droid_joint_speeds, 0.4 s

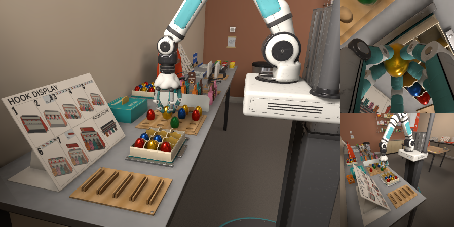R joints -1 19 128 -1 32 -87, 464 4 129, 0 -1 -100, 2 100 -1, 29, tips 0 -21 146, 19 -6 146, 13 17 146, -14 19 146, -23 -7 146. Torso joints 694. Base. Camera 170 1031 467, 25 -91 -32, -96 -27 1

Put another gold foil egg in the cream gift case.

[-0.61, -0.08, 0.16, 0.00, -0.08, 0.62, 0.91, 0.000, 0.000, 0.000, 0.000, 0.000, 0.000, 0.000, 0.000, 0.000, 0.000, 0.000, 0.000, 0.000, 0.000, 0.000, 0.000, 0.000, 0.000, 0.000]
